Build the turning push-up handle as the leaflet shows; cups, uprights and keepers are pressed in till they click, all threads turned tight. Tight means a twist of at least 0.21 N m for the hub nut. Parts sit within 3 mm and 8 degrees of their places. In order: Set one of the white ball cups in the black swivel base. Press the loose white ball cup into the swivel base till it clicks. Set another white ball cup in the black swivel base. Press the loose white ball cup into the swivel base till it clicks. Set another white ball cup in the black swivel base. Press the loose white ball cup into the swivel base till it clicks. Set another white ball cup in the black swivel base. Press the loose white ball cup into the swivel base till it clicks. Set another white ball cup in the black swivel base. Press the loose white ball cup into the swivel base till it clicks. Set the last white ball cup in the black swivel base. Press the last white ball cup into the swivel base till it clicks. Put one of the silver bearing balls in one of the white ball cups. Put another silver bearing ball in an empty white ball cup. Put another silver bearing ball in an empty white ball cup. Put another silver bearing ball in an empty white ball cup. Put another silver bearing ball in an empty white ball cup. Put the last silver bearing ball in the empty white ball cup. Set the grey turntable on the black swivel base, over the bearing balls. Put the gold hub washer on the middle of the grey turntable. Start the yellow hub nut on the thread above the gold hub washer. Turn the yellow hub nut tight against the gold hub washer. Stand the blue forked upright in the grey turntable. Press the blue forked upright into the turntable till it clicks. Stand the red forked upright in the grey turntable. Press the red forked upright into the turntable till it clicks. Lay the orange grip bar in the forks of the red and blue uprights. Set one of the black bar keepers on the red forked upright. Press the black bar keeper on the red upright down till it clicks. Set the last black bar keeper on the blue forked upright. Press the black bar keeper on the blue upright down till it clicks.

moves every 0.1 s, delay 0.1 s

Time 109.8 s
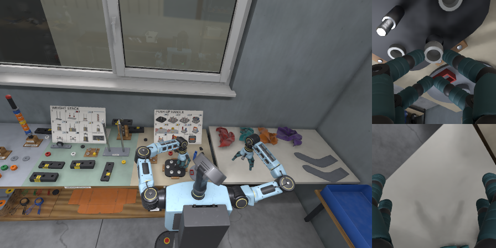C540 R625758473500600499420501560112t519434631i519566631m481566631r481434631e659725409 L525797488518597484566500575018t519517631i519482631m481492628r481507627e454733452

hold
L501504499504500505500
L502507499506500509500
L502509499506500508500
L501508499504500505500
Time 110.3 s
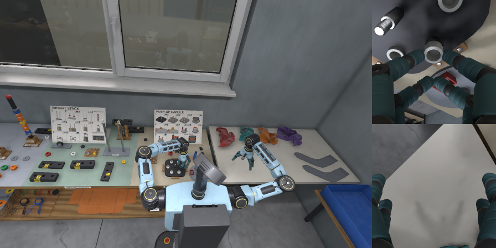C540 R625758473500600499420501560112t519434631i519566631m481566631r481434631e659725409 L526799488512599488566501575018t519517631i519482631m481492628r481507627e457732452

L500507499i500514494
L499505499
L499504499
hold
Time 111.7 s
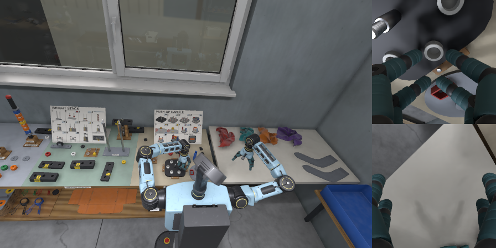C540 R625758473500600499420500560112t519434631i519566631m481566631r481434631e659725409 L526801488510599490566501575027t519522631i519478631m481488628r481511628e457732452

Lm500492503r500508503
L499499499m500494502r500507502
L499497499m500496501
L499493499m500497501r500503501
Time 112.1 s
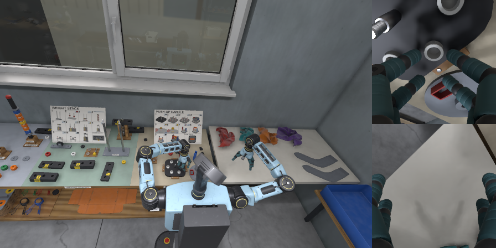C540 R625758473500600499420500560112t519434631i519566631m481566631r481434631e659725409 L526801488510599490566501575028t519522631i519477631m481480630r481521630e457732452

L499488499
L499487499
L499490499
hold
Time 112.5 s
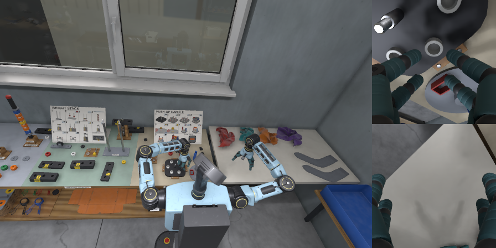C540 R625758473500600499420500560112t519434631i519566631m481566631r481434631e659725409 L526797488510599490566501575028t519522631i519477631m481478631r481522631e457731452

hold
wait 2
L499500499t500489500i500511500m500511500r500489500
L498502499t500491498i500512497m500514496r500486496
Lt500496500i500503501m500504500r500496500
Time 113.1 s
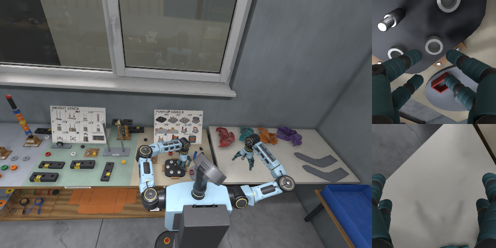C540 R625758473500600499420501560112t519434631i519566631m481566631r481434631e659725409 L526797488510599490566501575024t519520631i519480631m481480631r481520631e457730452

L499503499t500497500i500503500m500503500r500497500
L499503499i500502502
L499503499t500495499i500507498m500507498r500493498
L499504499t500483492i500525487m500525487r500475487
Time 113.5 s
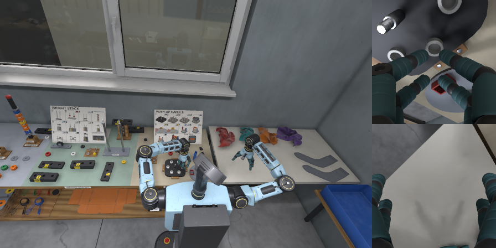C540 R625758473500600499420500560112t519434631i519566631m481566631r481434631e659725409 L525798489510599490566501575009t519512631i519487631m481488631r481512631e457731452

L499505499t500494498i500509496m500508497r500492497
L499508499t500505502i500494503m500494503r500506503
L499510499
L500510499r500504502
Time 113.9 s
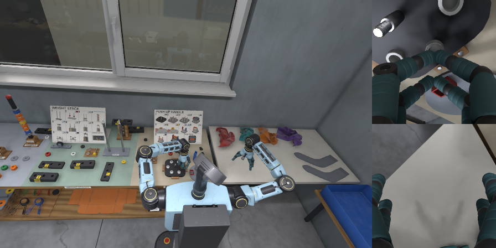C540 R625758473500600499420500560112t519434631i519566631m481566631r481434631e659725409 L525800488510599490566501575000t519508629i519493629m481493629r481507629e457732452

L500512500t500504502
L500513500t500505502i500493503
L499514500t500506503i500492504
Lt500507503i500491505
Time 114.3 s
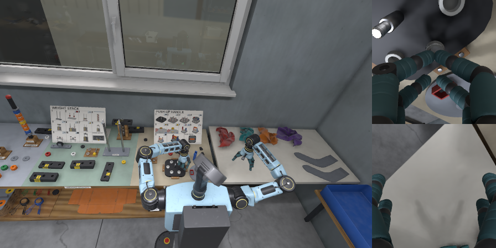C540 R625758472500600500420500560112t519434631i519566631m481566631r481434631e659725409 L525800488510599491566501575000t519507629i519493628m481489631r481511631e457732452

L499512500499500499500t500508504
L499507500t500509504i500490506
L499501500t500510504i500489506
L499494500t500511504i500488506
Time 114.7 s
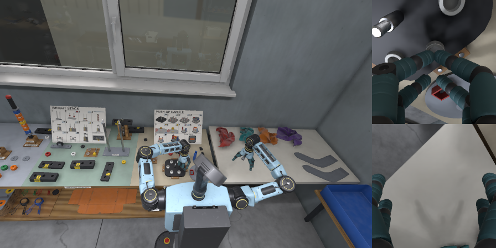C540 R625758472500600500420500560112t519434631i519566631m481566631r481434631e659725409 L525800488509599492566500575000t519507629i519493628m481489631r481511631e457732452

L499489501t500511504i500486506
L499488500t500511504i500486506
Lt500502501i500498501
Lt500495498i500505497
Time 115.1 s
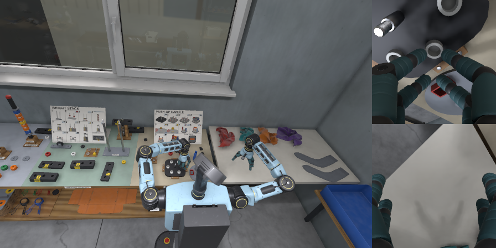C540 R625758473500600499420501560112t519434631i519566631m481566631r481434631e659725409 L525798489510599490566501575019t519518633i519482634m481489631r481511631e457731452

Lt500494498i500507497
Li500505497
Lt500498499
L500500499r500501500
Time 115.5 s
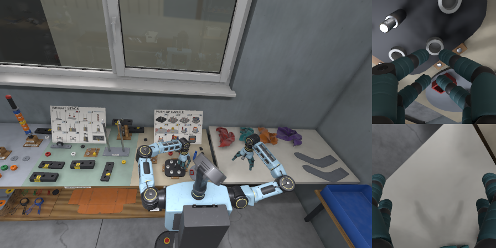C540 R625758473500600499420500560112t519434631i519566631m481566631r481434631e659725409 L525797489510599490566501575009t519512632i519487631m481489631r481511631e456731452

Lt500507502i500493503m500492503r500508503
Lt500525505i500475505m500474505r500526505
Lt500542502i500457502m500457502r500543502
Lt500544497i500455497m500455497r500545497
Lt500530495i500467495m500468495r500533495
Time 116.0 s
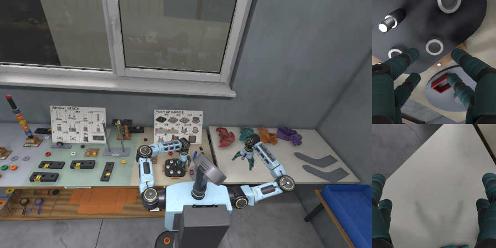C540 R625758473500600499420500560112t519434631i519566631m481566631r481434631e659725409 L525797489510599490566501575070t519545636i519459636m481458636r481541636e456731452

hold
hold
Lm500497499
L499498499t500494500i500506500m500505500r500494500
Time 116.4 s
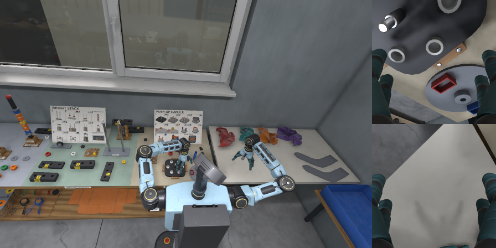C540 R625758473500600499420500560112t519434631i519566631m481566631r481434631e659725409 L525797488510599490566501575112t519566631i519434631m481435631r481566631e456731452

L497490500t500488500i500512500m500511500r500488500
L493482500t500489500i500512500m500511500r500488500
L478479503499500499500t500489499i500511499m500510499r500489499
L461481507499500498500t500489500i500511500m500510500r500489500e474493489
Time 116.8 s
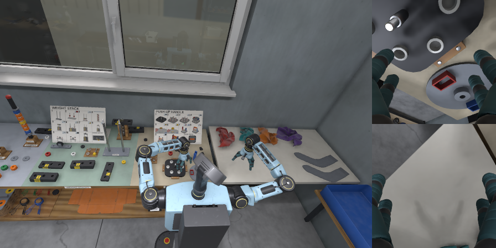C540 R625758473500600499420500560112t519434631i519566631m481566631r481434631e659725409 L523793489510599490566501575089t519553631i519447631m481447631r481553631e455729451

L443490511498500497500t500489494i500511495m500511497r500489495e465497485
L431499513498500497500t500487488i500512489m500511491r500488489
L424506514498500497500t500484482i500517482m500514485r500483482
L420509515498500497500t500487486i500514485m500515484r500486485
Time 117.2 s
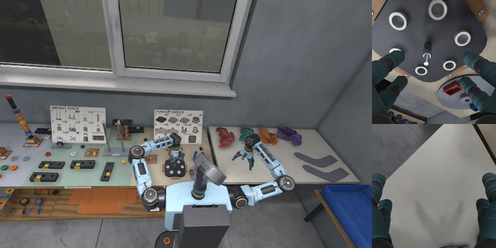C540 R625758473500600499420500560112t519434631i519566631m481566631r481434631e659725409 L504791493514598488566500575055t519535619i519463622m481461624r481537622e443729446

L420511515498500497500t500491490i500511488m500512487r500489488
L422511514498500497500t500497496i500504495m500508491r500496495
L431512512498500498500t500498498i500502497m500503496r500498497
L442513510498500498500i500502498m500502497r500498498
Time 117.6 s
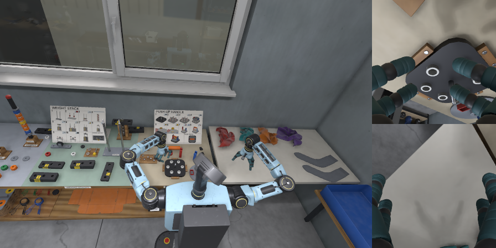C540 R625758473500600499420500560112t519434631i519566631m481566631r481434631e659725409 L480795499518597485566499575036t519526610i519473611m481474611r481527611e433733440

L460514507t500497498i500504498m500504499r500496498
L475514504t500499500i500501500m500501500r500499500
L488511501t500501500i500499500
Li500499500m500499500r500501500
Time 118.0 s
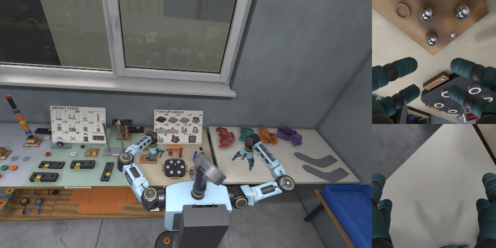C540 R624758473500600499420501560112t519434631i519566631m481566631r481434631e659725409 L470799501519597484566500575033t519525609i519475610m481475610r481525610e431735439

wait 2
L499500499
hold
L499501499t500495500i500504499m500504499r500496499
L500507499
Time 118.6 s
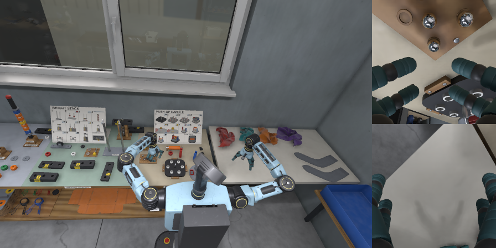C540 R625758473500600499420501560112t519434631i519566631m481566631r481434631e659725409 L470800501518597484566500575034t519525609i519475610m481475610r481525610e431735439

L500515499i500504499m500504499r500496499
L500520499t500495500i500505500m500505500r500495500
L500521499t500495500i500505500m500505500r500495500
L500518499t500495500i500505500m500505500r500495500
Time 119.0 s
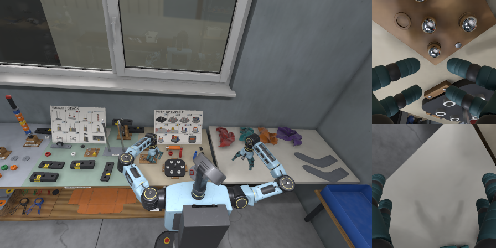C540 R625758473500600499420501560112t519434631i519566631m481566631r481434631e659725409 L470804501518597484566500575022t519518609i519480609m481480609r481520609e432738440

L500513499t500495500i500505500m500505500r500495500
L500507499t500495500i500505500m500505500r500495500
Li500505500m500505500r500495500
Lt500501500i500499500m500505500r500495500
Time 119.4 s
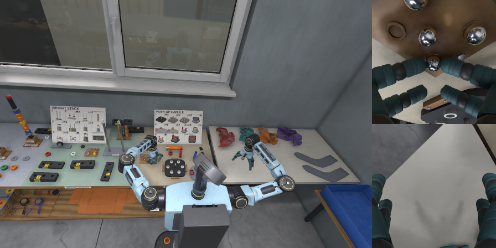C540 R625758473500600499420501560112t519434631i519566631m481566631r481434631e659725409 L470808501518597484566500575012t519513610i519485609m481486609r481514609e432739440

Lm500505500r500495500
Lm500505500r500495500
Lm500505500r500495500
Lm500505500r500495500
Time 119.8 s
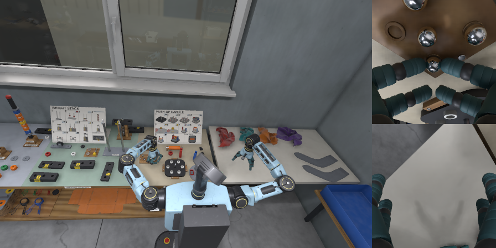C540 R625758473500600499420500560112t519434631i519566631m481566631r481434631e659725409 L470809501518597484566500575013t519514609i519484609m481492609r481508609e432739440

Lt500498499i500503499m500501499r500499499
L500498499t500497498i500505497m500503496r500497496
L500494499t500496497i500507496m500505495r500496495
L500489499
L500485498t500497499i500504498m500503498r500498498
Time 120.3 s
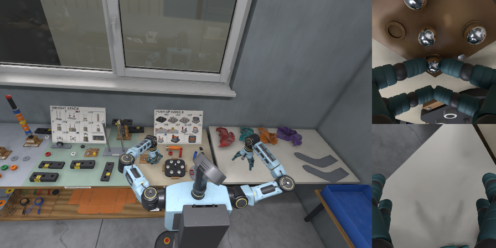C540 R624758473500600499420501560112t519434631i519566631m481566631r481434631e659725409 L470807501518597484566500575011t519513608i519486608m481494608r481506607e432739440

L500487498t500498500i500502500m500501500r500499500
hold
Lm500501499
Li500503498
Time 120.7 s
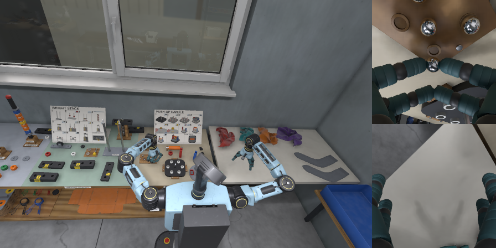C540 R625758473500600499420501560112t519434631i519566631m481566631r481434631e659725409 L470804501518597484566500575012t519513609i519485609m481494609r481507608e432737439

hold
hold
L507497494500503500500
Re500499500 L515494487500507500500e500493500
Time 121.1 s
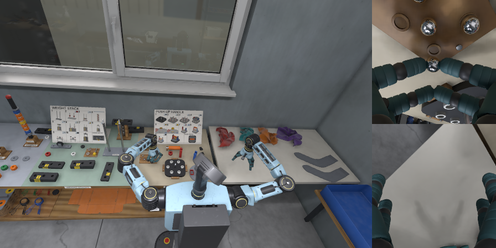C540 R625758473500600499420501560112t519434631i519566631m481566631r481434631e659725409 L470804501518597484566500575012t519513609i519485609m481494608r481507608e432737439

L526489478500512500500
L536485470500516500500
L546481462500520500500
L553479456500523500500i500504497m500502498r500498498
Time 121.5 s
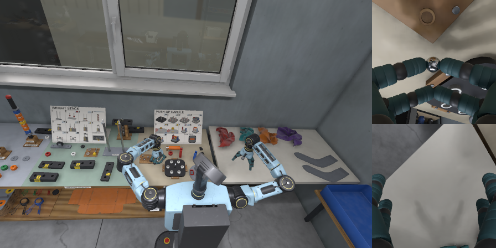C540 R625758473500600499420501560112t519434631i519566631m481566631r481434631e659725409 L480800492515597482577500564012t519513609i519485609m481494608r481507608e431734439

L557479453499525500500i500505497m500503498r500497498
L557481452499525499500t500497498i500506496m500504497r500496497
L550492458499522499500
L539504466499518499500t500496497i500506496m500505497r500496497
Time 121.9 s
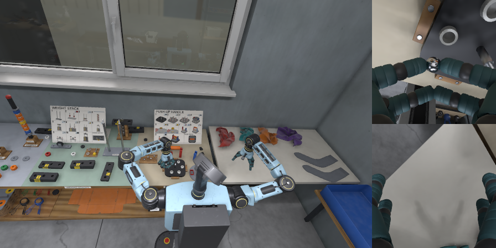C540 R625758473500600499420501560112t519434631i519566631m481566631r481434631e659725409 L497795478510597478591500541011t519513609i519486609m481494608r481506608e434731441

L525513478
L513517488500506499500r500495497
L505513494t500497499i500505498m500503499r500497499
L501508497500501500500t500498500i500503499m500501500r500499500
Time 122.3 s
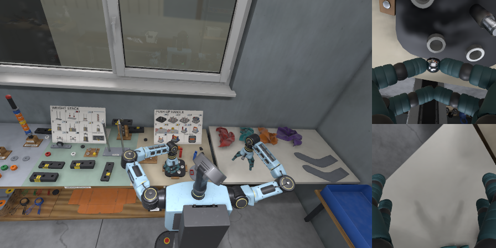C540 R625758473500600499420501560112t519434631i519566631m481566631r481434631e659725409 L503799473508597477595500532011t519513609i519486609m481494608r481506608e436733443

L500503498m500501499
Lt500498499i500503498
hold
hold
L500505500
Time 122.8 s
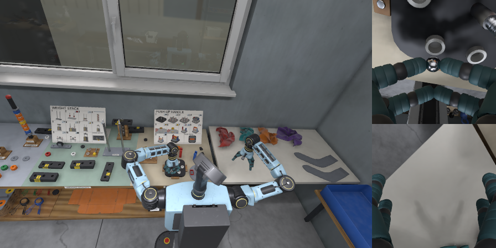C540 R625758473500600499420500560112t519434631i519566631m481566631r481434631e659725409 L504800472508597477595500532011t519513609i519485609m481494609r481507609e437734443

L500510502
L500512502
L500510501
L500507500e503500502
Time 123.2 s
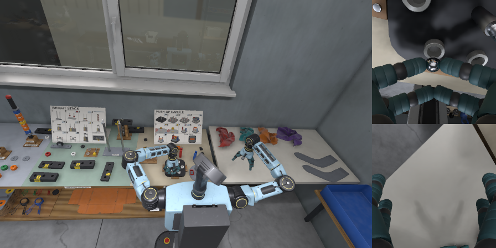C540 R625758473500600499420500560112t519434631i519566631m481566631r481434631e659725409 L504803473508597477595500532011t519513609i519485609m481494609r481507609e437735443

L499505499
hold
L499501499
hold
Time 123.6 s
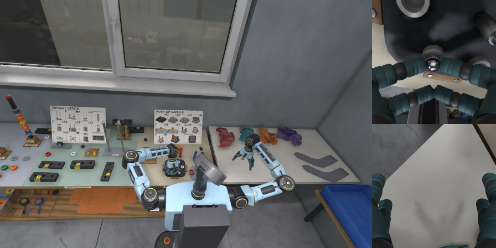C540 R625758473500600499420500560112t519434631i519566631m481566631r481434631e659725409 L504804473508597477595500532011t519513609i519485609m481494609r481507609e438735444

hold
Lt500499499i500502499m500501499r500499499
Lt500500501i500501500m500501500r500501500
L499499499t500502500i500498500m500498500r500502500
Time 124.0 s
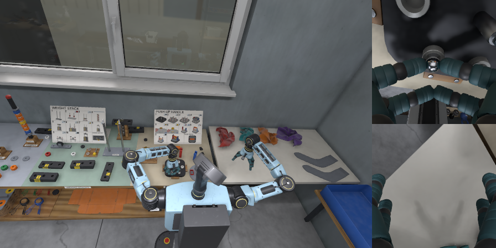C540 R625758473500600499420500560112t519434631i519566631m481566631r481434631e659725409 L504804473508597477595500532012t519513609i519485609m481493609r481507609e438735444

Lt500505500i500496500m500495500r500504500
Lt500511500i500490500m500485500r500514500
Lt500511501i500490502m500483501r500516501
Lt500507500i500494500r500513501
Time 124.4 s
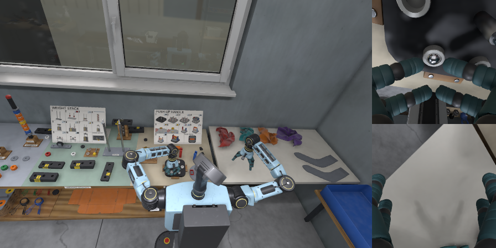C540 R625758473500600499420501560112t519434631i519566631m481566631r481434631e659725409 L504804473508597477595500532026t519521610i519478610m481485609r481515609e437735444

hold
hold
hold
hold
L500498499
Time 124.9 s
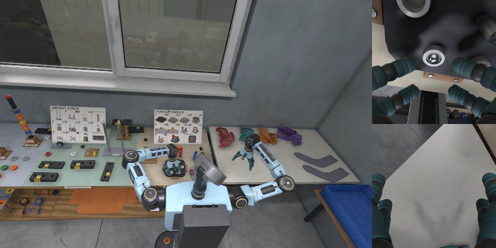C540 R625758473500600499420500560112t519434631i519566631m481566631r481434631e659725409 L504804473508597477595500532034t519525610i519475610m481475610r481525610e437735444

L500494499
L500488499
L497481501501500500500
L492472504
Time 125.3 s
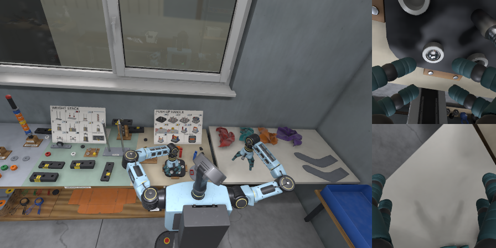C540 R625758473500600499420501560112t519434631i519566631m481566631r481434631e659725409 L504801473508597477595500532034t519525610i519475610m481475610r481525610e437733443

L481471511504498501500
L464477523507496502500
L449488533510494504500
L437497540512493505500
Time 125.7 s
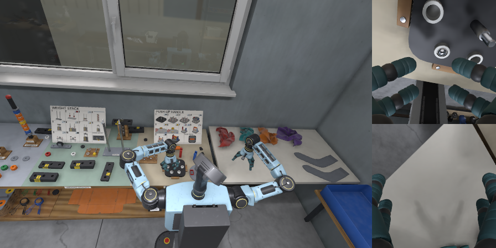C540 R625758473500600499420500560112t519434631i519566631m481566631r481434631e659725409 L495794480507598483594499535034t519525610i519475610m481475610r481525610e433730440

L432503543513492506500
L429507545514492507500e485501486
L429508546514492508500e489500489
L428509547514492508500
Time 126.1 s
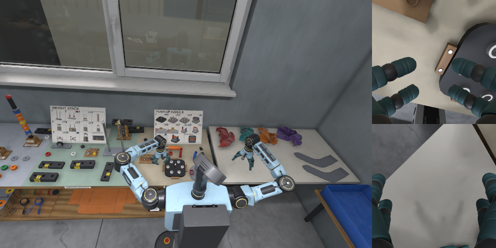C540 R624758473500600499420500560112t519434631i519566631m481566631r481434631e659725409 L474796495502600498590499543034t519525610i519475610m481475610r481525610e427731435

L428509546514492508500
L429508546514492508500
L434508542513492508500
L442507537512493508500
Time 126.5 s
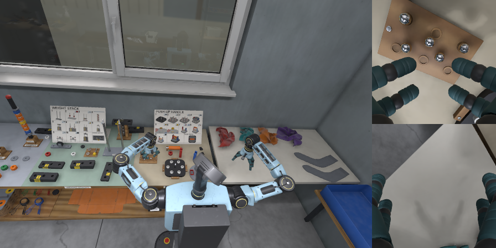C540 R624758473500600499420500560112t519434631i519566631m481566631r481434631e659725409 L453798510494599511586499551034t519525610i519475610m481475610r481525610e426732434

L453506530509495507500
L465504522507496505500
L477503514505498504500
hold
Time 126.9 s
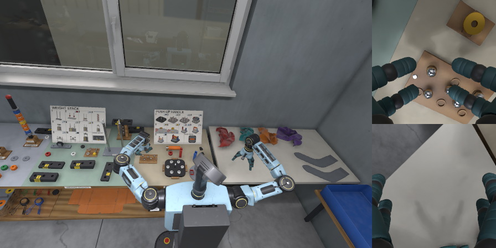C540 R624758473500600499420501560112t519434631i519566631m481566631r481434631e659725409 L440800519488598518584500555034t519525610i519475610m481475610r481525610e427734435

L495500503
hold
hold
hold
hold
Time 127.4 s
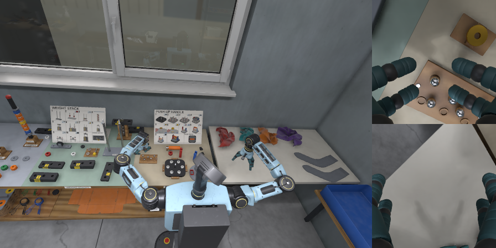C540 R624758473500600499420501560112t519434631i519566631m481566631r481434631e659725409 L439800520487597520584500555034t519525610i519475610m481475610r481525610e427734435

hold
hold
L501500499
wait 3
L500507499t500495499i500504499m500504499r500496499
L501514498
